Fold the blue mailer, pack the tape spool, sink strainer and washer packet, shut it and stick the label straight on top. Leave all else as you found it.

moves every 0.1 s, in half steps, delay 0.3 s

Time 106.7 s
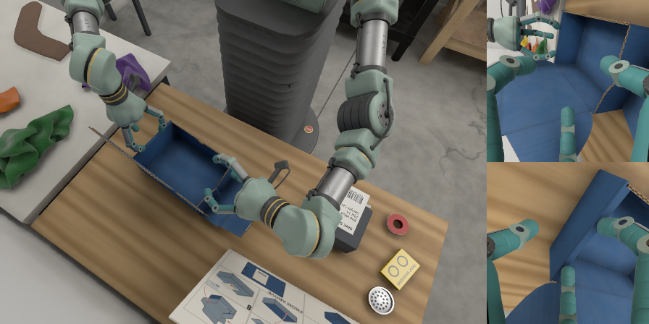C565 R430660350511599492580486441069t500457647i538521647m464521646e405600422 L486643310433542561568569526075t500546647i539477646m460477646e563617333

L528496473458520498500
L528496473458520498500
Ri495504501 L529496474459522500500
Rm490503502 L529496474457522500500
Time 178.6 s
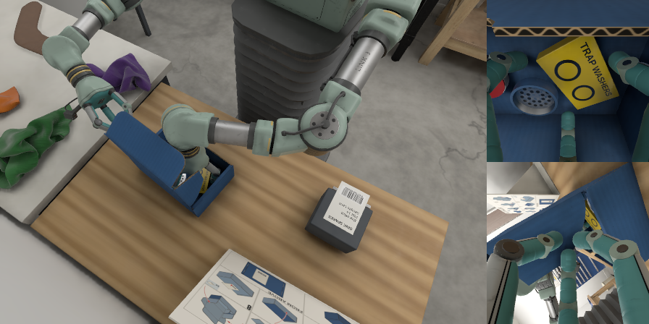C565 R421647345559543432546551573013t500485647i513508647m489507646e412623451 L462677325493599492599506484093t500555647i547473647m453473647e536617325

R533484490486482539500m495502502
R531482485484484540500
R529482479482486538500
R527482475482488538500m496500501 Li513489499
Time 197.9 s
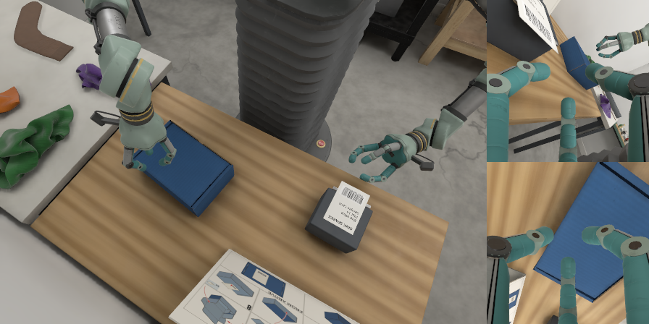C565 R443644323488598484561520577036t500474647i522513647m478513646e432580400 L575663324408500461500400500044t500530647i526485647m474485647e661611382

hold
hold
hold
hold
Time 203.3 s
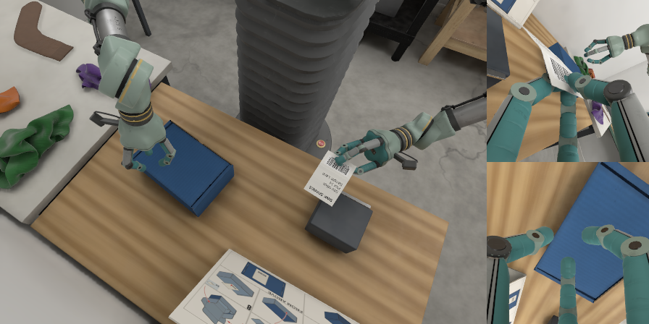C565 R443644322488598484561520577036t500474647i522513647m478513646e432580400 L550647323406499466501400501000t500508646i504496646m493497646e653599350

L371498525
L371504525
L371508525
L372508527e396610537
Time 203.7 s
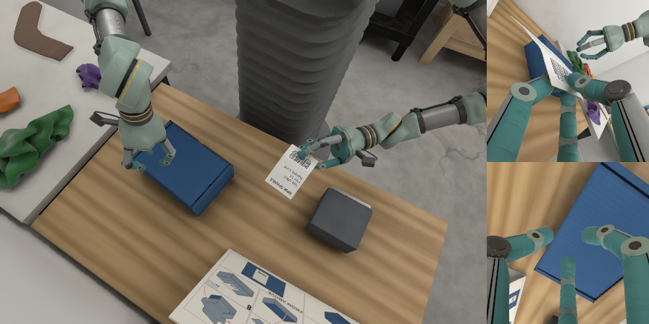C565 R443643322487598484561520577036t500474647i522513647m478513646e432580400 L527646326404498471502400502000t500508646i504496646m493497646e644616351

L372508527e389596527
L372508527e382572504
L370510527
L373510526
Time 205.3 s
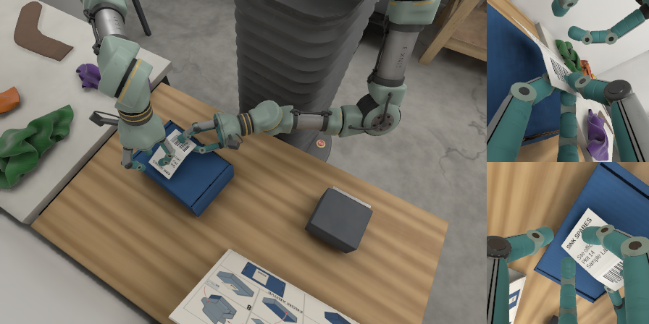C565 R442644323488598484561520577036t500474647i522513647m478513646e432580400 L458653341404498472502400502000t500508646i504496646m493497646e585648357

hold
L503498501
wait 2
L503496501
hold
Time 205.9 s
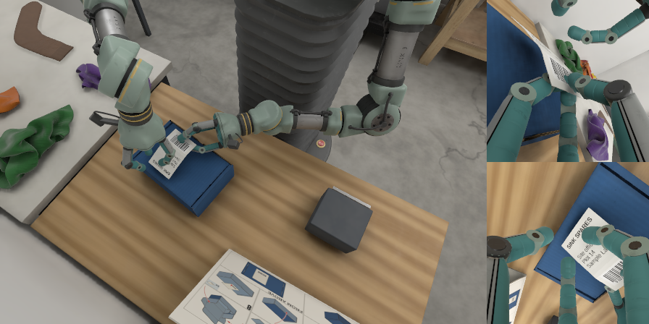C565 R442644323488598484561520577036t500474647i522513647m478513646e432580400 L459653341404498472501400502000t500508646i504496646m493497646e585648357

hold
R501518502 L497500503507498495500
R501540502 L494504506513496489500
R501556502 L494506506520496484500
R500556500 L496510506523498481500
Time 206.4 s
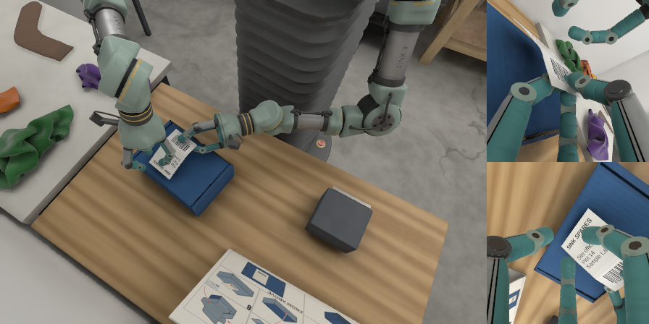C565 R442644323488598484561520577036t500474647i522513647m478513646e432580400 L459653341404499472501400501000t500508646i504496646m493497646e585647356

R501548502 L499510503525500481500
R501542502 L501510502525500481500
R501534502 L503506503516500486500
R501530502 L501502504
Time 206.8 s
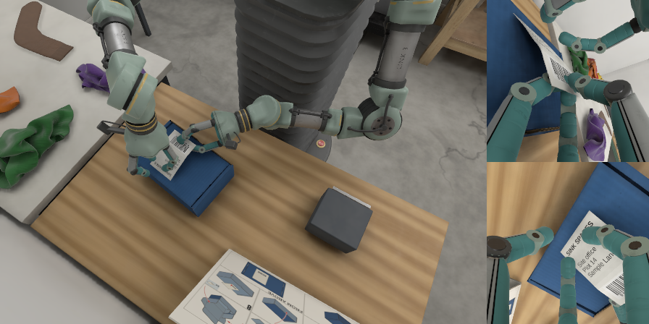C565 R442654322488598484561520577036t500474647i522513647m478513646e434586400 L458655342405512470492401488000t500508646i504496646m493497646e583644350

R501526502
R501524502
R499524503
Ri501502501 L501498502502502499500
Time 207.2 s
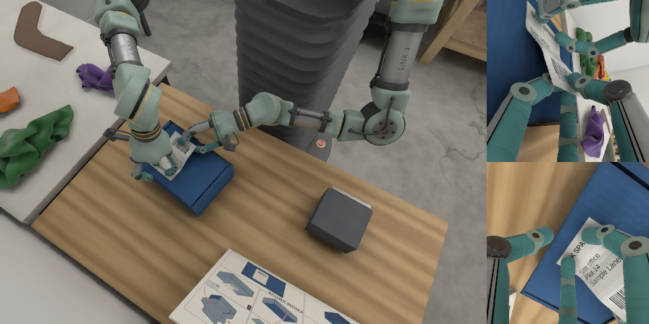C565 R442659322488598484561520577035t500474647i522512646m478513646e435589400 L458656342406519471486403481000t500508646i504496646m493497646e582641346

Ri501503502m498502502
hold
Ri501504502m497502503
Ri501504503 Lt500491495i489508492m512507492
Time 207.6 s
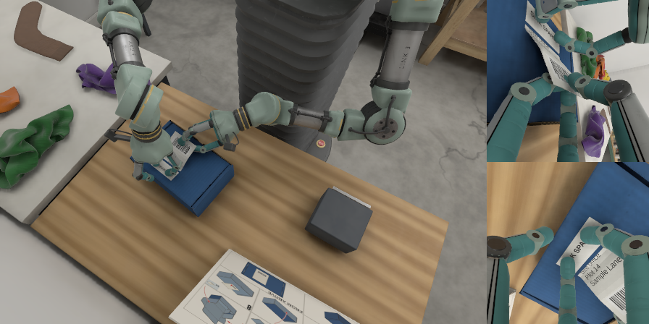C565 R443659322488598484561520577034t500474647i522511645m479512645e435590399 L458656342406520472485403481000t500508646i504496646m493497646e582641345

Ri501505503m496502504 Lt500497499i496503498m504502498
Lt500501500i501500500m499500500
Rm496502504 Lt500502500i502499500m498499500
Ri502506503m495503504 L498498501t500503500i503498500m497499500
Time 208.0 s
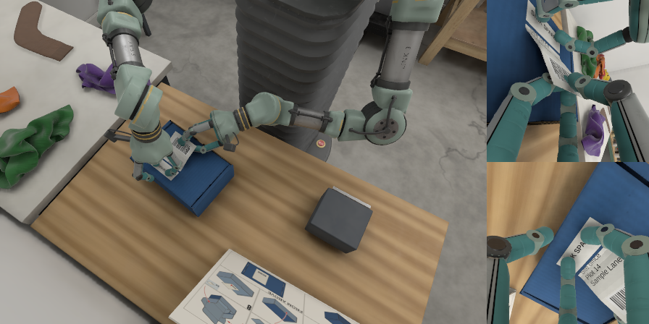C565 R442659322488598484561520577034t500474647i522511645m479512645e436590399 L458656342406520472485403481000t500508646i504496646m493496646e582641345

Lt500504499i504498499m497498499
Rm494503504 Lt500506500i508496500m496497500
R499524504i502507503 Lt500504500i510497500m496497500
Li511497501
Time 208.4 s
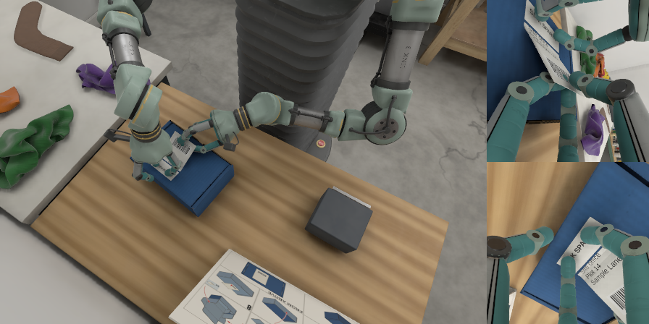C565 R442659322488598484561520577034t500474647i522511646m479512646e436590399 L458656342406520472485403481005t500512647i506494646m490495646e582641345

Ri503507503m493504504 Li510498501
Li509499502
Ri504507503
Ri504508503m493504503 L501500497i507500502
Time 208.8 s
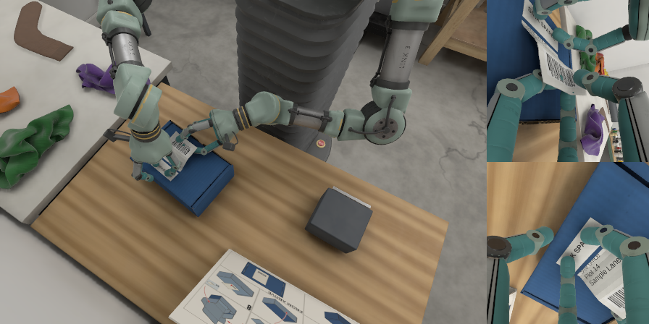C565 R442659322488598484561520577034t500474647i521512646m479512646e436589399 L458656343406520473485403481015t500516647i512491645m486492646e582641345

Rm492505503 L502500499i506500502
Ri505508503
L503500503i501500501
Ri506508503 L504500505
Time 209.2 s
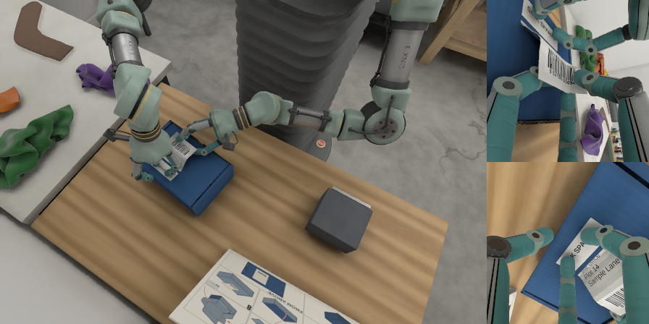C565 R442659322488598484561520577034t500474647i521512646m479512646e435589399 L458656342406520472485403481018t500516647i517491646m486492646e582641345

L508498512i497500500
Ri506508503m491505503 L512498517i496500500
Ri507508503 L519498525i496500500
Rm491505504 L525500529
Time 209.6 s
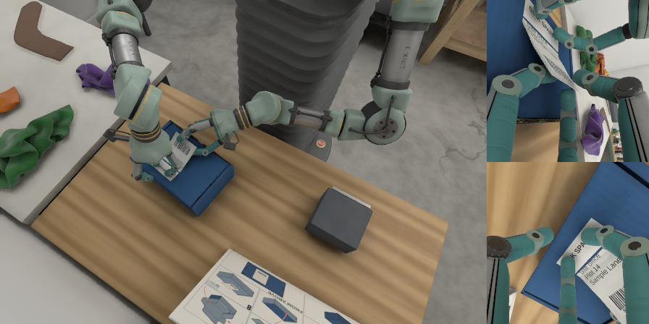C565 R442659322488598484561520577034t500474647i521513646m479512646e436589399 L458656343406520472485403481018t500516647i518492647m486492646e582641346

Ri507508504m491505504 L538500529i498500499
R502522506 L550498522
R502512506i508508504m490505504 L570492500
R503500508 L586486478
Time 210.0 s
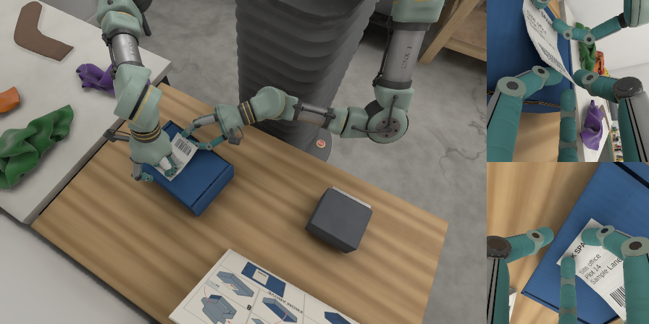C565 R442659322488598484561520577034t500474647i521513646m479513646e436589399 L462656348406520472485403481016t500516647i514492647m486492646e586642348

R509486514502502499500m490506504 L596482455
R517476524504502499500i509507503 L599476439
R529470539507500495500e484492514 L597472427
R539470550508500493500i499497499m503499499 L591468423
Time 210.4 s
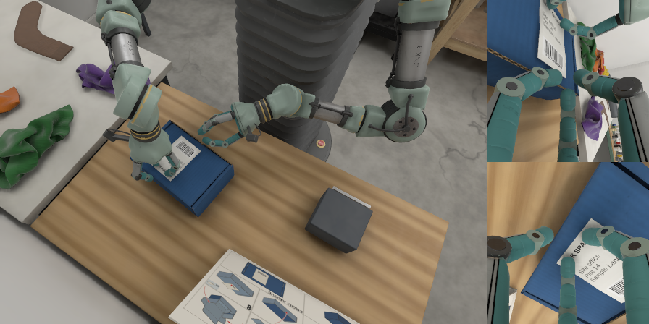C565 R442658322488598485561520577040t500474647i524516648m474514648e435589400 L476655345406520472485403480016t500516647i514492646m486492646e600640346

R547480560511500490500i495494498m507496497 L583468422
R547494562515500488500i494494497m508495497 L571470426
R540508554515500488500i495496498 L545478448
R531520540515500488500 L522488473
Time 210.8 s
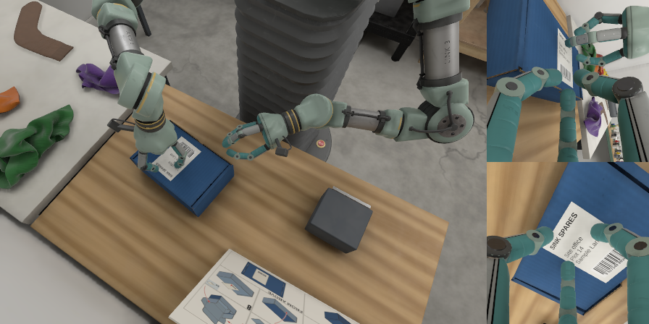C565 R448654330491599489562514577044t500474647i527517649m472516649e431587403 L492650332406520472485403480016t500516647i514492646m486492646e616629341

R520528527511500490500
R512530517508500493500
R506528511
R502526506
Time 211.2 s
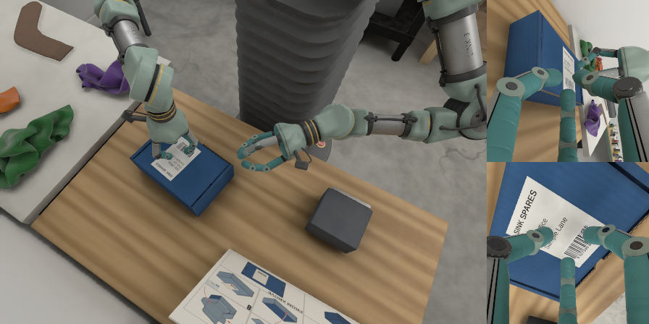C565 R454657337498600498562503578037t500474647i523514647m477513647e431589404 L498648326406520473485403480016t500516647i514492646m486492646e622623339

R499526504
R499532504
hold
hold
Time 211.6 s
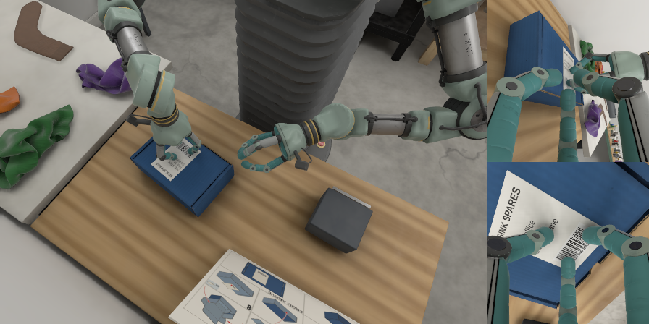C565 R455660338499600499563502578036t500474646i523513647m477513647e431591404 L498648326406520472485403481016t500516647i514492646m486492646e622623339

R499532504t500502500i497498499m504497499
Rt500506498i491494497m509494497
Rt500511496i485491493m515490493
Rt500513495i483490492m517489492
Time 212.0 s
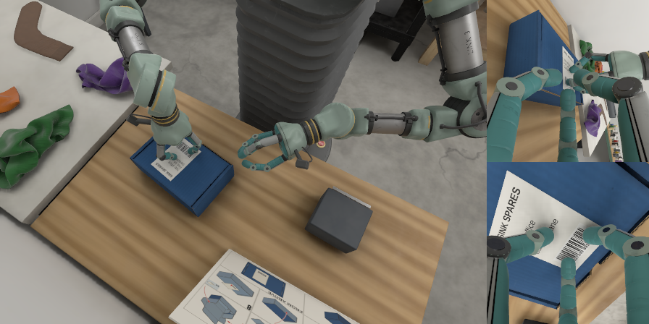C565 R455660338499600498563502578036t500475646i523514646m477514646e432591404 L498648326406520472485403481016t500516647i514492646m486492646e622623339

Rt500509498i490493495m510494495
Rt500490506i512507506m488507506
Rt500482510
Rt500479510i515509507m484510507 L500496506
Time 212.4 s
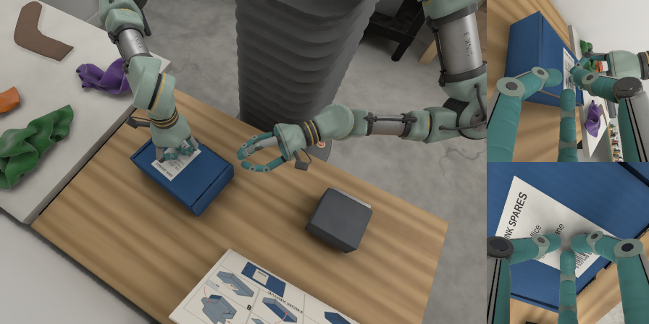C565 R454662337498600497563503578003t500488639i507504639m493504639e432592404 L498648325406520472485403480016t500516647i514492646m486492646e622623339

Rt500478509i514509506m485509506
Rt500479507i513508505m486509505
Rt500479507i513508505m487509505
Rt500477507i512508505m488508505
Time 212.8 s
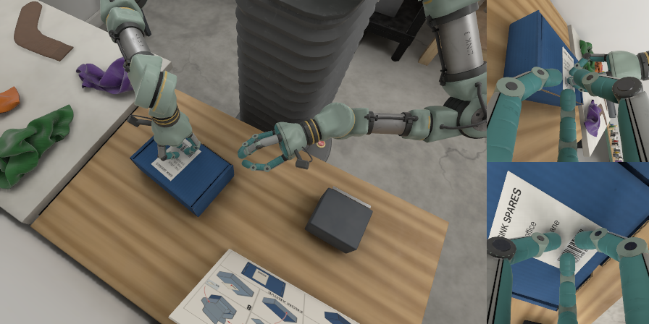C565 R455660338498600498563503578021t500482643i517509643m483509643e432592404 L498647326406520472485403481016t500516647i514492646m486492646e622623339

Rt500476507i512508505m488508505
Rt500476506i512508505m488508505
R498522505t500467504i519512504m481512504 Lt500509500i507496500m493496500
R498510505t500458500i528517501m471517501 Lt500517500i515491500m485492500
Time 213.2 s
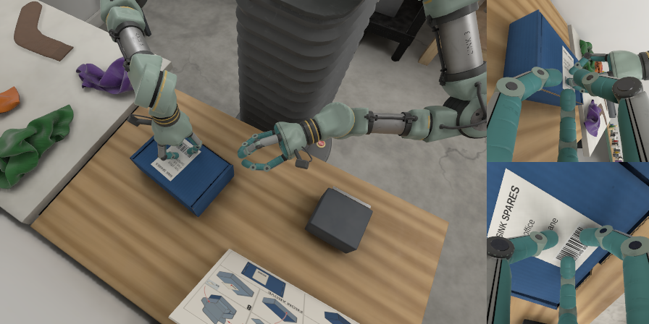C565 R455660338499600498563502578031t500478645i521512645m479512645e432591404 L498648326406520472485403481016t500516647i514492646m486492646e622623339

R496494506502500499500t500459499i530518500m470517500 Lt500521500i518489500m482490500
R496480508t500471496i525515498m474514498 Lm486492500
R496458512498500501500t500503500i507504499
R491434522t500520501i491495499m502498499
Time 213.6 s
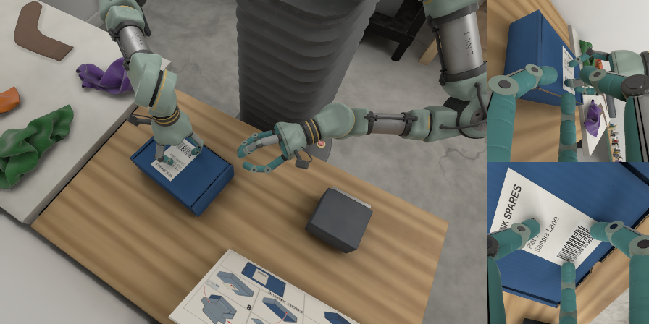C565 R455660338499600499563502578085t500441647i541524648m461523647e431591404 L498648326406520472485403480042t500530647i525485646m475486646e622623339

R482422534t500523501i486492500m513492500
R478420544t500515500i489493500m516491501
R464426555i494496500
R452436568m506497500
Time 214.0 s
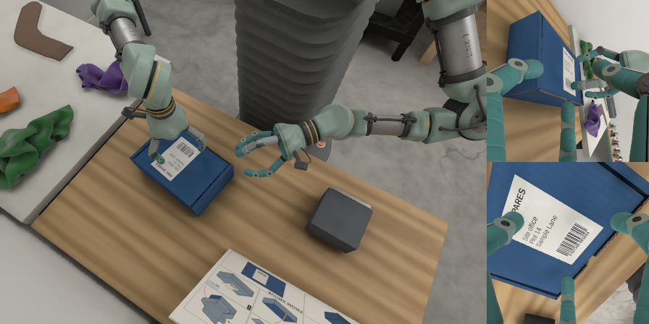C565 R453651340498600498563503578088t500450647i544526646m451528646e427585407 L498648326406520472485403480059t500538647i532481646m467481646e623623339

R440448583 L499498503
R434454594
R429458600
R427458600
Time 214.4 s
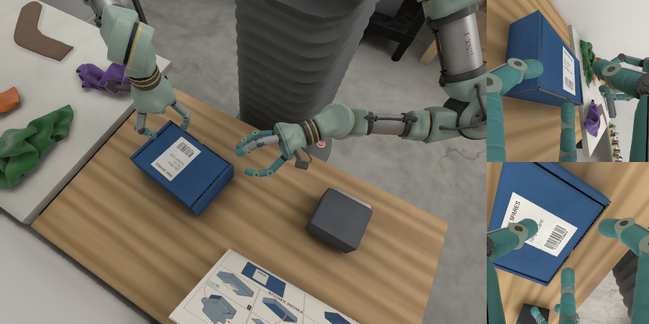C565 R446640350498600497563503578071t500457647i538522646m462522647e419578417 L498648326406520472485403480060t500538647i533481646m467481646e622623339

R441466585
R466478553
R488490521
hold
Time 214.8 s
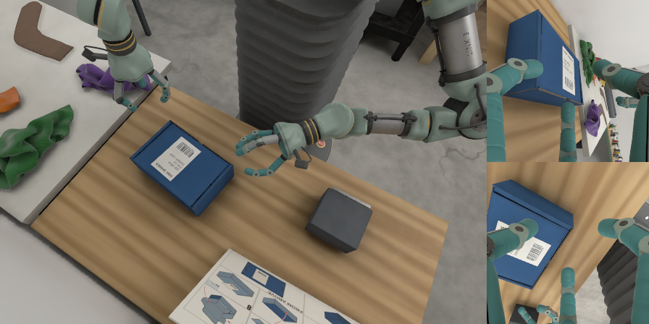C565 R434633367498600497563503578071t500457647i538522646m462522647e410573434 L498648326406520472485403481060t500538647i533481646m467481646e622623339

hold
hold
hold
hold
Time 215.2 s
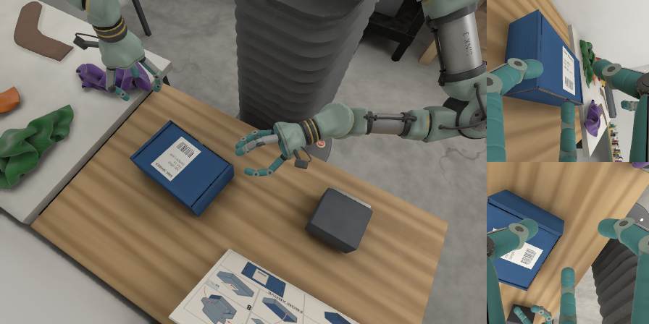C565 R432632369499600498563503578071t500457647i538522646m462522646e409572437 L498648326406520472485403480060t500538647i533481646m467481646e622623339

hold
R501498502
hold
hold
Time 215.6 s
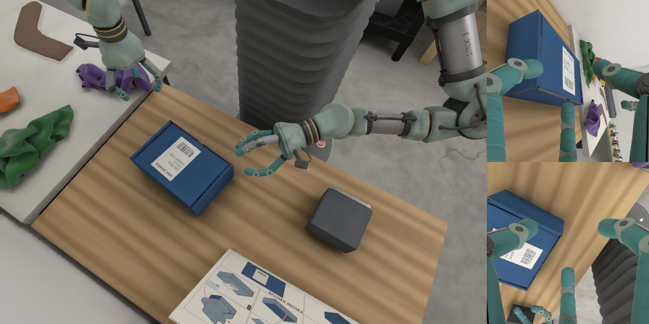C565 R432632369498600498563503578071t500457647i538522646m462522647e409572437 L498648326406520472485403480060t500538647i533481646m467481646e622623339

hold
hold
hold
hold
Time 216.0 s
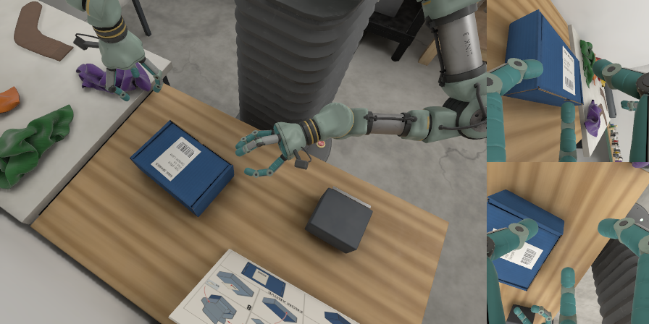C565 R432632369498600498563503578071t500457647i538522646m462522647e409572437 L498648326406520472485403480060t500538647i533481646m467481646e622623339

done
